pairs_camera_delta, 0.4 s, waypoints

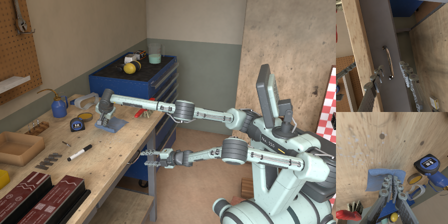R -325 52 1506, -24 47 85, -86 -50 4, 2. L -107 231 1480, -81 8 58, 33 89 32, 45. Camera 926, 0 -90 -44

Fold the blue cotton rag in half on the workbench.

R: position x=-10 y=+30 z=-5 rotation rx=+0.5 ry=+0.0 rz=+0.0 grip=-1 | L: position x=+0 y=+0 z=+0
